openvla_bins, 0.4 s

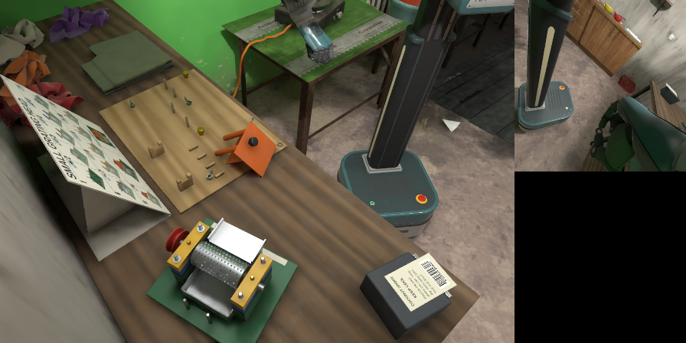R 208 -369 1221, 3 63 77, 73 51 -45, 4, tips 18 33 107, 18 58 108, 6 45 63, -10 43 56, -22 42 51. Base. Camera 1556, -2 -64 -77

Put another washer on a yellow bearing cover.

111 125 51 130 173 183 0 128 128 128 128 128 128 128 128 128 128 128 128 128 128 128 128 128 128
